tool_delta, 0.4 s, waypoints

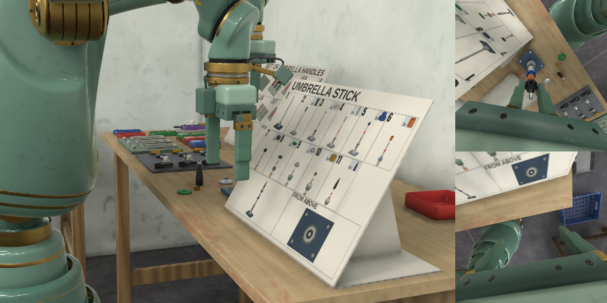R 1 191 873, 0 100 0, 36 0 -93, 110. L 43 132 1266, 0 100 0, -83 1 56, 25. Base. Camera 353, 0 19 98, 100 -1 0

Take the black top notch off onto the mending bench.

R500500500 L501500448500500500492
